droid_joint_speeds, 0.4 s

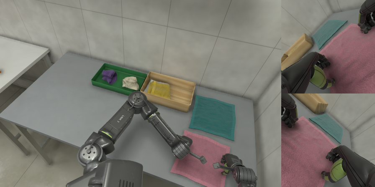R joints 82 23 -84 73 78 -53 8, 612 -32 17, 1 2 -100, 73 68 2, 43, tips 15 16 124, 21 75 126, 4 75 125, -12 74 122, -28 74 109. L joints 95 32 -103 113 55 -94 114, 486 135 17, 1 1 -100, -85 -52 -1, 45, tips 14 -15 124, 21 -75 125, 4 -75 125, -13 -74 122, -28 -74 109. Torso joints 292. Base. Camera 41 -132 972, 34 58 -74, 88 -48 3

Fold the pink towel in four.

[0.00, 0.00, 0.00, 0.00, 0.00, 0.00, 0.00, 0.66, 0.002, -0.001, 0.000, 0.000, -0.021, 0.000, 0.000, -0.014, 0.002, 0.000, -0.019, 0.000, 0.000, -0.017, 0.000, 0.00, 0.00, 0.00, 0.00, 0.00, 0.00, 0.00, 0.68, 0.000, -0.012, 0.000, 0.000, 0.015, 0.000, 0.000, 0.015, 0.000, 0.000, 0.016, 0.000, 0.000, 0.017, 0.000, 0.000, 0.000, 0.000, 0.000]
